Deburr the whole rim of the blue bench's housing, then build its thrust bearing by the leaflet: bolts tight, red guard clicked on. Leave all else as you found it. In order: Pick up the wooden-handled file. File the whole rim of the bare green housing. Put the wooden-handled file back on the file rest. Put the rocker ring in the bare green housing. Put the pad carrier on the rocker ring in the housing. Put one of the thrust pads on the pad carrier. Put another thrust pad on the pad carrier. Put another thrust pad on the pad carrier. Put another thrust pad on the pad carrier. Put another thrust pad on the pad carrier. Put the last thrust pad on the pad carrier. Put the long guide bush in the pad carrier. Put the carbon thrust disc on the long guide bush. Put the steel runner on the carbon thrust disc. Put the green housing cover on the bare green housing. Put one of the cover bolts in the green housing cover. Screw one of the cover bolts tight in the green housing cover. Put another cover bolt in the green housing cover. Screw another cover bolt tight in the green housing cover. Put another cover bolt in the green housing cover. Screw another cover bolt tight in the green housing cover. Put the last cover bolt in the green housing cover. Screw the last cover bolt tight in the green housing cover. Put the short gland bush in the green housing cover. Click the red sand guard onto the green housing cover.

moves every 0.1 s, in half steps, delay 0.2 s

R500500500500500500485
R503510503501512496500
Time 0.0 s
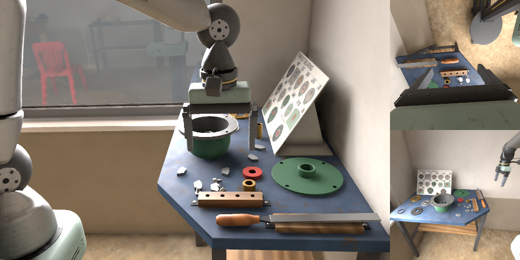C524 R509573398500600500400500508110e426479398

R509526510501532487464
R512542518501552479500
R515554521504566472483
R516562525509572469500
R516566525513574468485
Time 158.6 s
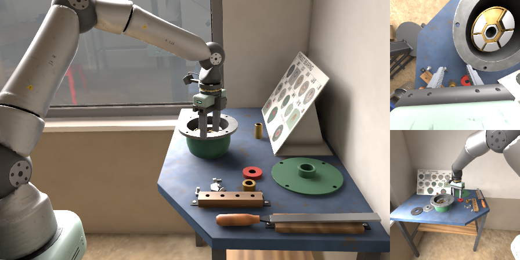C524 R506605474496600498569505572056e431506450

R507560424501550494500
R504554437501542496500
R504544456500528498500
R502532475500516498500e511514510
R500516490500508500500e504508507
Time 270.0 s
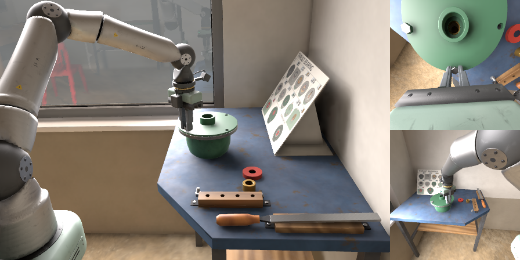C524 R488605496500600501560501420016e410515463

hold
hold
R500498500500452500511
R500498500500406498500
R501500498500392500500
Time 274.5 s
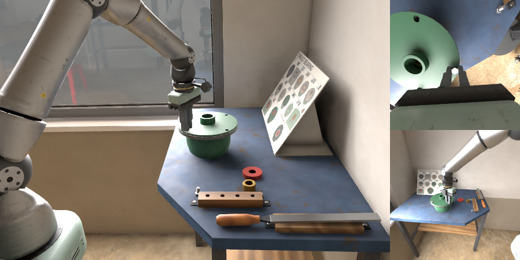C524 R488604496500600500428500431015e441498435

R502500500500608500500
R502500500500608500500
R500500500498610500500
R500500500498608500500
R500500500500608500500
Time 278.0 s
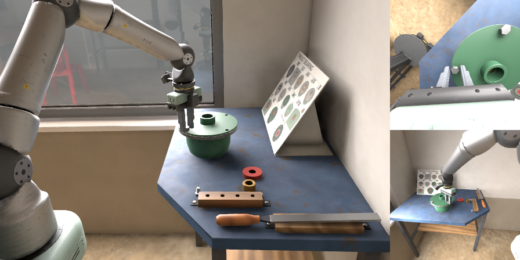C524 R488605496500600500549500587026e423504450

R500498500500392500500e521490483
R500500500500392500500
R500500500500392500500
R500500500500392500500
R500500500500392500500
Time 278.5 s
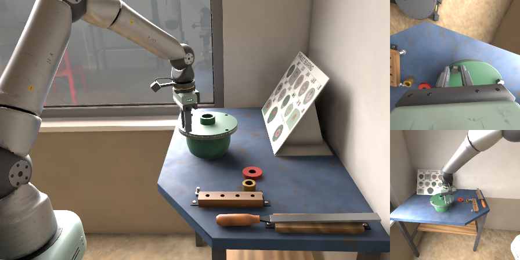C524 R488605496500600500449500586026e429500444

R500500500498392500500
R500500500500392500500
R500500500500390500500
R500500500500392500500
R500500500500392500500
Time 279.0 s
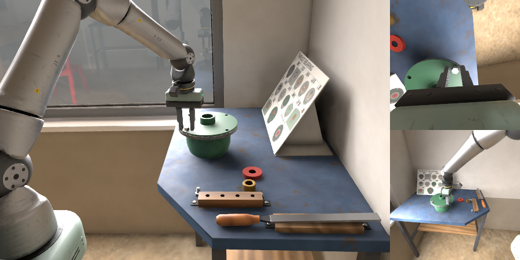C524 R488605496500600500400500499026e436499438

R500500500500392500500
R500500500500392500500
R500500500500392500500
R500500500500390500500
R500500500500392500500
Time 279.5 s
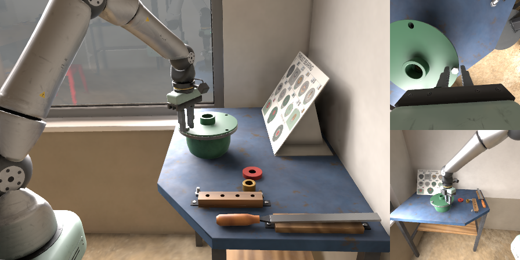C524 R488605496500600500451500413026e443499433

R500500500500392500500
R500500500500392500500
R500500500500400500500
R500500500500438500500
R500500500500478500500
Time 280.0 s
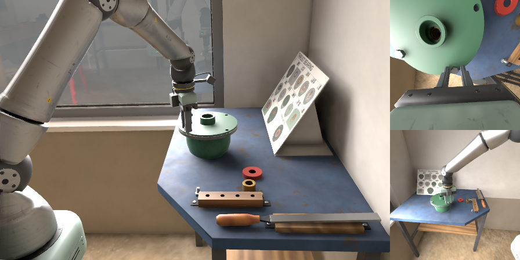C524 R488605496500600500549500413026e450500428

hold
hold
R500500500500548500474
R500500500500594500500e472494519
R498500500500608500500
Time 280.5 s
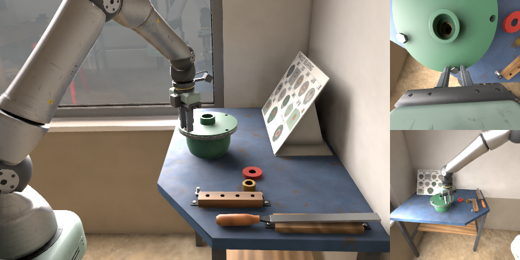C524 R488605496500600500544500410025e450500428

R500500500500608500500
R500500500500608500500
R500500500500610500500
R500500500500610500500
R500500500500608500500
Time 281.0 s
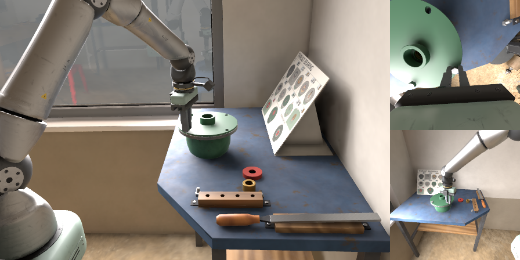C524 R488605496500600500445500417016e443499434

R500500500500608500500
R500500500500608500500
R500500500500608500500
R500500500500608500500
R500500500500610500500
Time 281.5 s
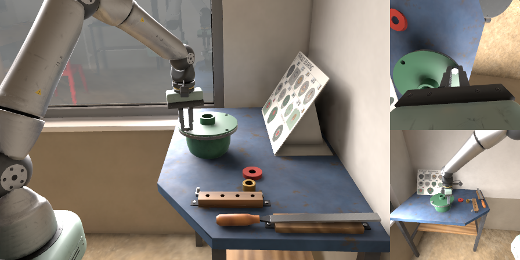C524 R488605496500600500400500506016e436499439

R502500500500610500500
R502500500500608500500
R502500500500608500500
R502500500500608500500e469510526
R502500500500608500500
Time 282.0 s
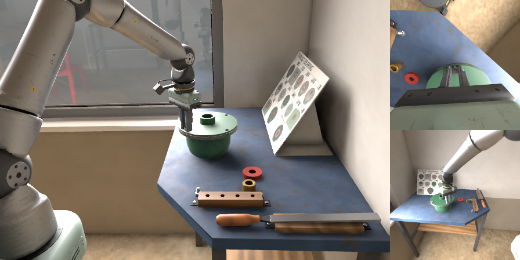C524 R488605496500600500455500590016e429501444

R502500500500608498500
R502500500500610500500
R502500500500610500500
R502500500498608500500
R502500500498608500500
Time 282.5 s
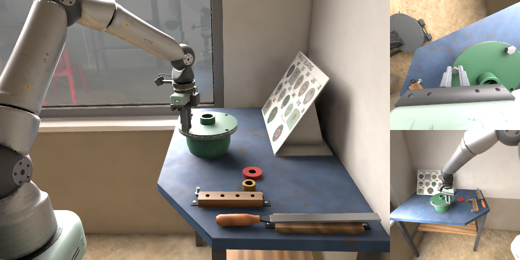C524 R488605496499600500556500583016e422504451

R502500500500608498500
R501500498500608498500
R501500498500608500500
R501500498498608500500
R501500498498608500500
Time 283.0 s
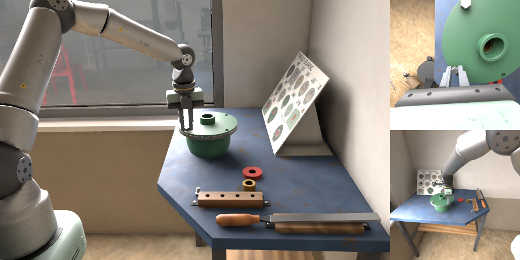C524 R488605496499600501600501494015e415509457

R500500498498608499500
R500500498498602499500e473530527
R500500500500562500500
R500500500500512500511
R500500498500456500500
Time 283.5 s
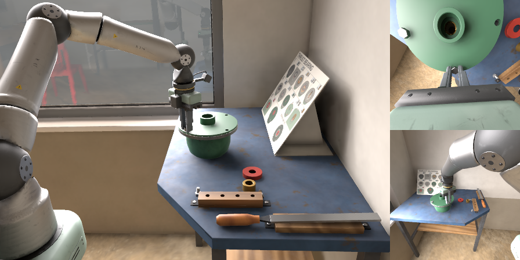C524 R488605496500600501558501418015e410516463

R500500498500412500500
R500500500500394500500
R500500502500392500500
R500500500500392500500
R500500500500392500500
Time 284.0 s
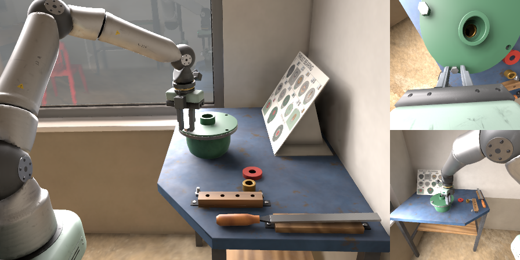C524 R488605496500600500598501480026e415510458

R500500500500392500500
R500498500500390500500e520484479
R500498498500390500500
R500500500500392500500
R500500500500392500500
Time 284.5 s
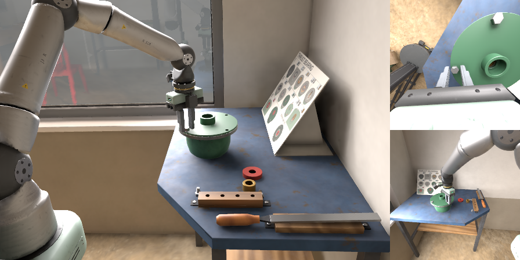C524 R488605496500600500566500575026e421505452

R500500500500392500500
R500500500500392500500
R500500500500392500500
R500500500500392500500
R500500500500392500500
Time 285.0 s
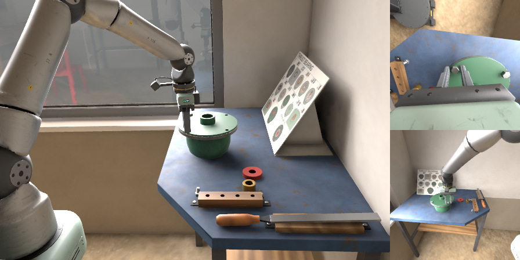C524 R488605496500600500468500595026e428501445

R500500500500392500500
R500500500500392500500
R500500500500392500500
R500500500498392500500
R500500500498392500500
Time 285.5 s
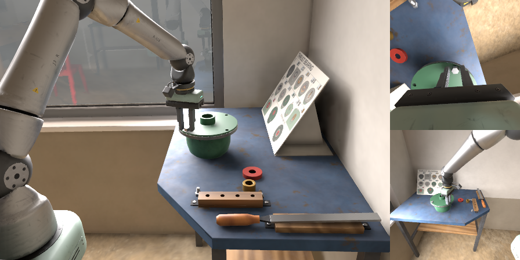C524 R488605496500600500402500520026e435499439

R500500500500392500500
R500500500500392500500
R500500500500392500500
R500500500500392500500
R500500500500390500500e521500485
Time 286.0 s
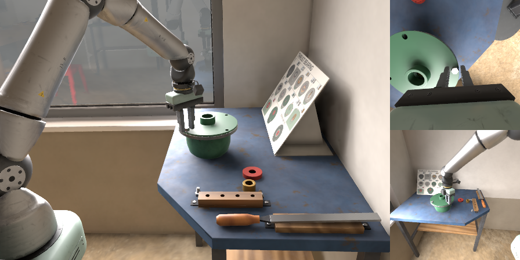C524 R488605496500600500434500425026e442499434

R500500500500392500500
R500500500500392500500
R500500500500392502500
R500500500500400502500
R500500500500438500500
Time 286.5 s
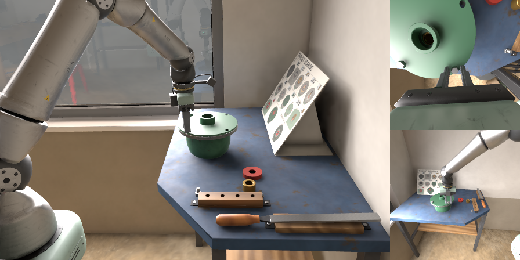C524 R488605496500600500532500405026e449499429

R500500500500478500500
hold
hold
hold
R500500500500548500474
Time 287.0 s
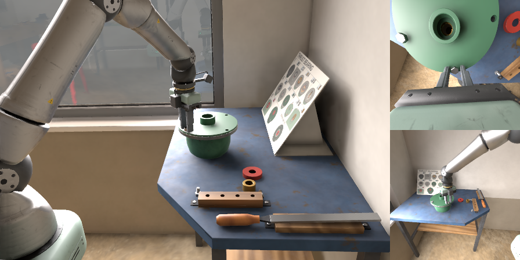C524 R488605496500600500557500418026e451500428

R500500500500594500500
R500500498500608500500
R500500500500608500500
R500500500500608500500
R500500500500610500500
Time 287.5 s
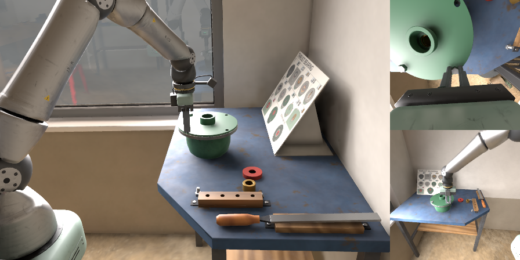C524 R488605496500600500484500401016e446499431

R500500500498610500500
R500500500498608500500
R500500500500608500500
R500500500500608500500
R500500502500608500500
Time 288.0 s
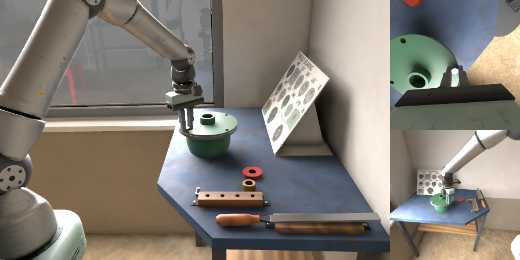C524 R488605496500600500406500465015e439499436

R500500502500610500500e469506526
R500500502500610500500
R500500502500608500500
R502500501500608500500
R502500501500608500500
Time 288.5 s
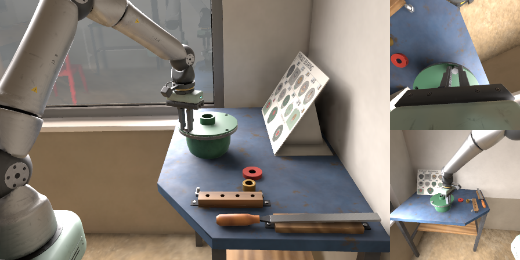C524 R488605496500600500423500564015e431500442

R502500500500608500500
R502500500500610498500
R502500500498610500500
R502500500498608500500
R502500500500608498500
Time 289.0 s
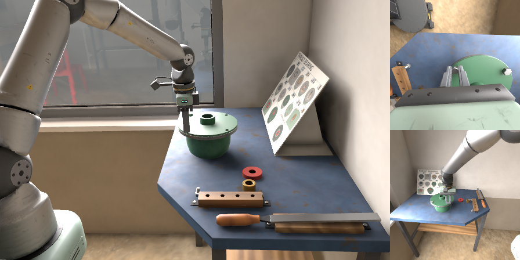C524 R488605496499600500517500599015e425503448

R502500500500608498500
R502500500500608500500
R502500500500608500500
R501500498500610500500e470524528
R501500498498610500500
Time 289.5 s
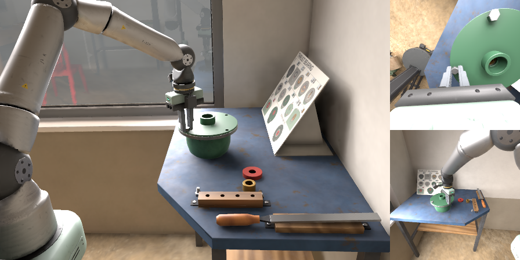C524 R488605496499600500594500535015e418507454

R501500498498608500500
R501500498498608499500
R500500498498608499500
R500500498500600500500
R500500498500562500500
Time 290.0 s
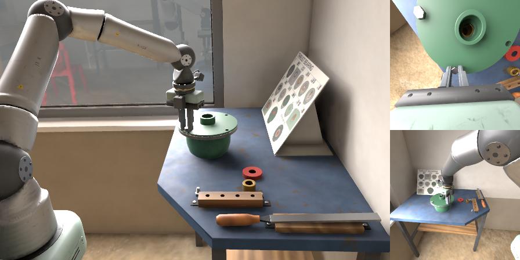C524 R488605496500600500577500436015e411514461

R500500498498514500511
R500500498498460500500
R500500498500418500500
R500500498500400500500
R500500498500396500500
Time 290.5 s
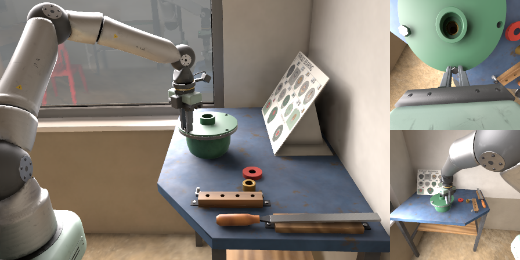C524 R488605496500600500579501439015e412513461

R500500500500396500500
R500500500500398500500e519482483
R500500502500398500500
R500500500500400500500
R500500500500400500500
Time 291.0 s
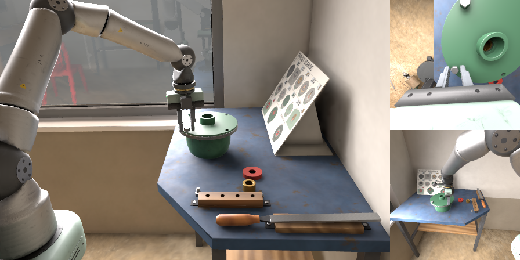C524 R488606496500600500594500533026e417508455

R498500500500398500500
R500500500500398500500
R500498500500398500500
R500498500500398500500
R500500500500398500500
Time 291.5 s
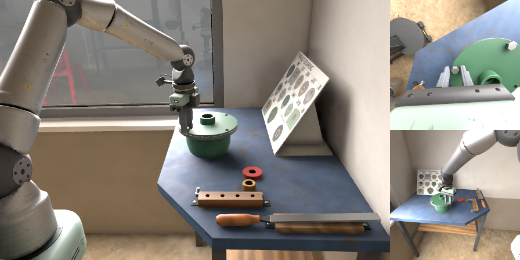C524 R488605496500600500525500597026e424503449

R502500500500398500500
R500500500500406500500
R500500500500444500500
R500500500500482500500
hold
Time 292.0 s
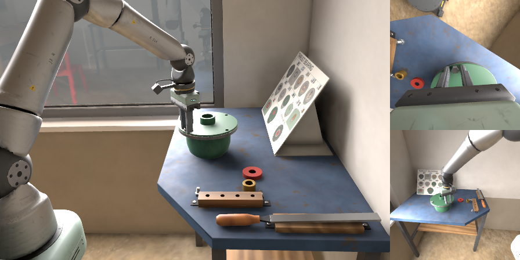C524 R488605496500600500445500583026e430500444

hold
R498500500500538500474
R498502500500578500500
R500502500500590502500
R500502500500592502500
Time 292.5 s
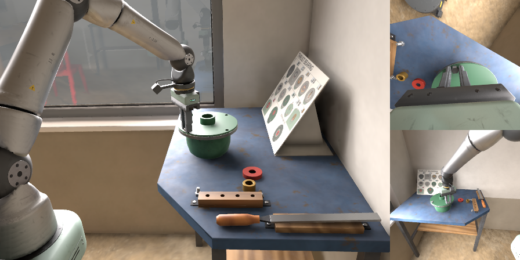C524 R488605496501600500470500595018e428501446

R500502500500592500500
R500502500500592500500e473514523
R500502500500592500500
R500502500500584500500
R500500500500552500500
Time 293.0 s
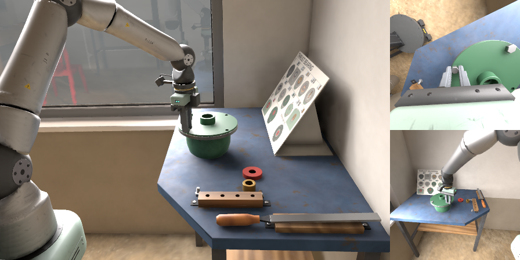C524 R488605496500600500554500584017e422504451

hold
hold
hold
R500500500500500500510
R500500500500500500509
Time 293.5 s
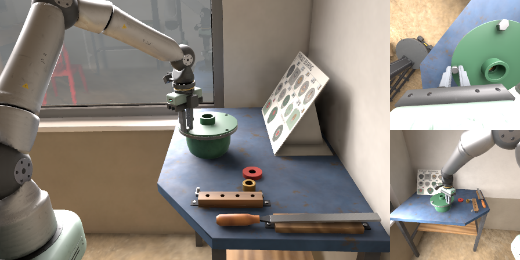C524 R488605496500600500572500569017e420505452

hold
hold
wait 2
R500480500
R500464498498498500500
R502466489494484501500
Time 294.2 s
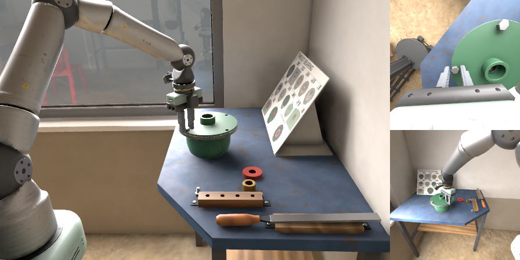C524 R488604496500600500572500569026e420505452

R503482479490468502497
R508494463484446504500
R509500451479430507500
R510504446478424511500
R510506446477424516497
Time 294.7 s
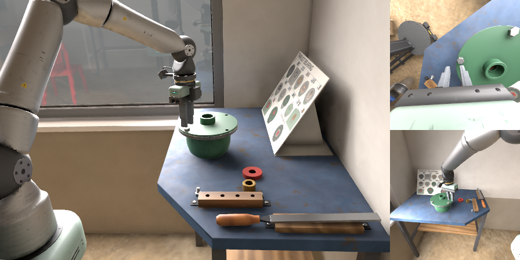C524 R489599488499599488540511591023e422502449

R510508446478424520500
R510512446478424522500
R509512444477426526500
R508514447478428528500
R510516448479428532500
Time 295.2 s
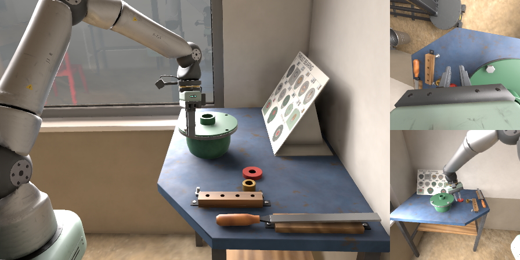C524 R492602473497594466465531589020e429503447

R510518446478430536497
R510522446478432538500
R508524447481434541500
R509530451482438543500
R510536455483444541500
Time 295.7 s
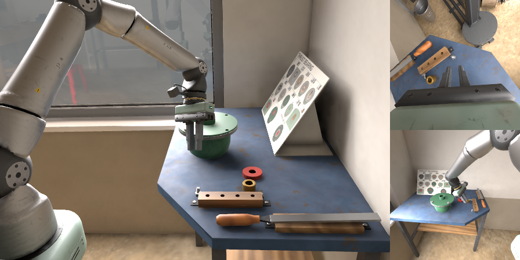C524 R495607458495584446410521539017e437506447

R505536468487460530500
R502530481493478516500
R501518494497492507500
R501506498
hold
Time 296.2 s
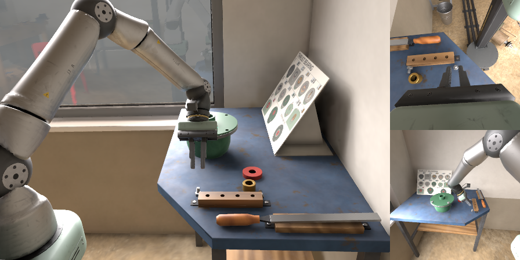C524 R496615450495577436400500507017e442511449

hold
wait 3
R499516494
R497534488
R499540486
R499534486
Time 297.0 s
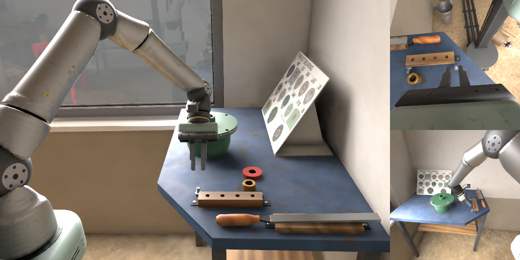C524 R496618449495577436400500508017e443513450

R499530488
R500528490
R498526492
R499522494
R499512496
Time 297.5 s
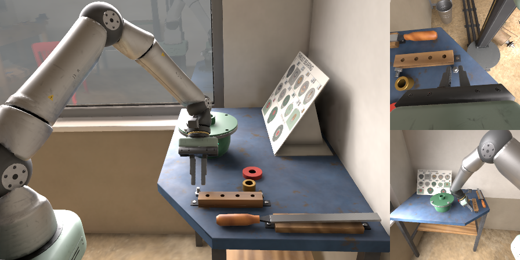C524 R496627446495577436400500508017e445517452

hold
hold
R500500500500500498489
hold
hold
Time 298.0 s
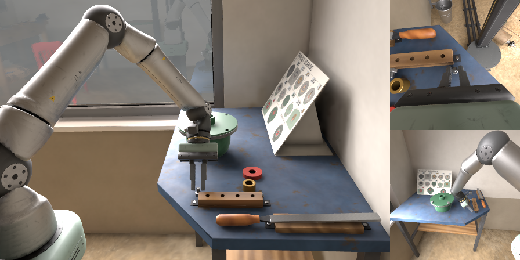C524 R495629445495577436400500508017e446517452

hold
hold
hold
R502482501
R506468501505498503500
R521470503516496507500
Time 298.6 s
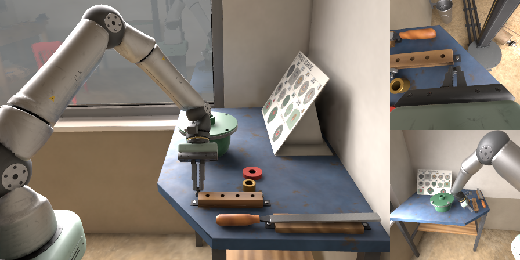C524 R496628445495576436400501508007e445516452

R543480506529494512500
R571486512547490518500
R590488516565486522500
R601490517573482522500
R603492519574482519500
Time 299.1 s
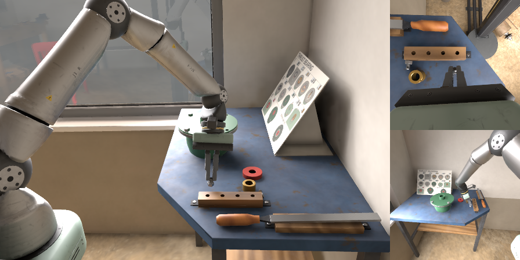C524 R513622448487595472401484494007e456509435

R606496522577482515500
R607498520579480512500
R606500520578482508500
R601504519576484507500
R586512515566488503500
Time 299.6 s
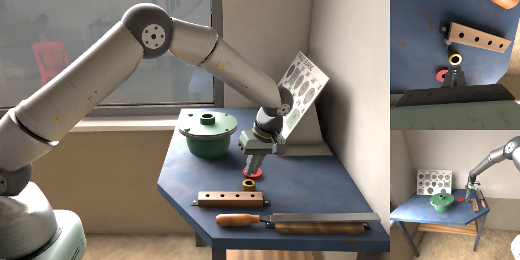C524 R539621454475592531407486467007e482521405

R568524511551492500500
R541534507533496500500
R517544504516498500500
R504536501
R500526502
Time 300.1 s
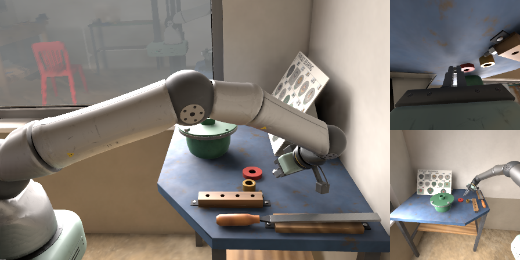C524 R554628456470572563410500457007e495546392

hold
R500504500
hold
hold
R500500500500500500511
hold
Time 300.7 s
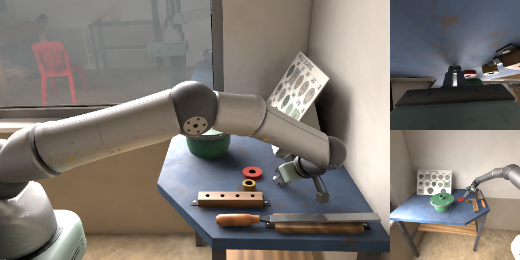C524 R554631456470572563410500457007e496548392

hold
hold
R500478498
R501456496
R501454496498500499500
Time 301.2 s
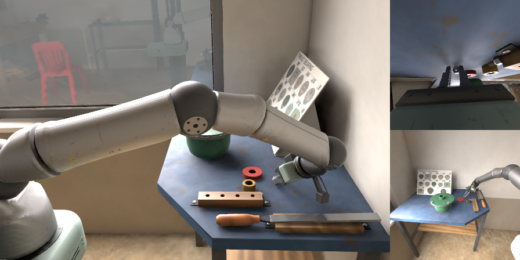C524 R554631456470572563410500457018e496547392

R500466500488500495505
R497478507468500485500e473440550
R494488510449500475503
R495494512437500470500
R496498509431500469503
